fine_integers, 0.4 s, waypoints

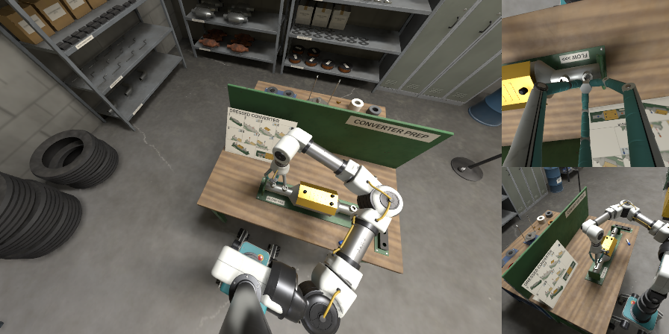R 454 47 182, 0 -1 -100, 55 84 -1, 17, tips 0 -13 199, 13 8 199, -14 8 200. Base. Camera 96 23 993, 41 19 -89, 41 -91 0
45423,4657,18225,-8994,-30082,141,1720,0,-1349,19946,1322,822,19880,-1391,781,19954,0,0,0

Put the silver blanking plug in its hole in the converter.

45367,5212,16419,-8677,-30208,18,223,0,-483,19687,379,311,19518,-356,129,19555,-4,-15,3
